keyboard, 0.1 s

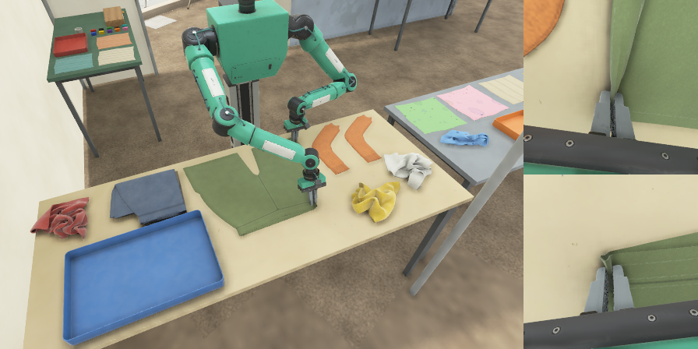R 201 1073 879, 11 95 -29, -94 0 -35, 7. L 152 1076 1308, -1 100 1, -94 0 -35, 3. Base. Camera 1870, -1 72 70, 100 2 0

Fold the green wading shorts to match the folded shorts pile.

R> a1 r5 s1 L> a3 r9 s2 x3
